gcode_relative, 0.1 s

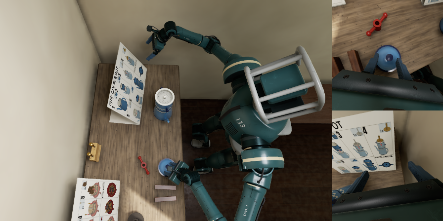R 510 -471 247, 57 2 -82, 3 -100 0, 110. L 397 200 82, 44 -31 -84, -57 -82 0, 48. Base. Camera 487 318 1250, -7 -37 -93, -100 3 6

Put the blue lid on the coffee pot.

T2 G91 G1 X2.4 Y-5.2 Z-6.6
